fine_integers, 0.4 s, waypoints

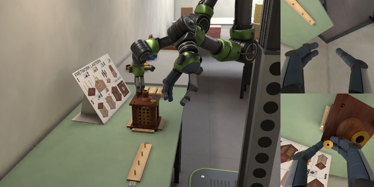R 504 112 940, 0 1 -100, -44 90 1, 17, tips 0 -17 145, 12 16 146, -12 17 147. L 272 558 1105, 25 43 -87, -78 62 9, 46, tips 0 32 146, 12 -31 146, -12 -31 147. Base. Camera 197 1335 1441, 22 -90 -38, -97 -23 -3
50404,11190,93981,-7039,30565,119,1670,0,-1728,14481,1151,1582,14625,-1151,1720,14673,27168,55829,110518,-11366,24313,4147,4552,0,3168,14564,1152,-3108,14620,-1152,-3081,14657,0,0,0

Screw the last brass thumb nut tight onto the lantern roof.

50287,11241,94046,10246,29554,187,170,0,-1303,14341,1151,1350,14529,-1152,1320,14573,27195,55823,110516,-11364,24313,4150,4590,0,3161,14569,1152,-3049,14613,-1151,-3067,14651,-23,-13,0
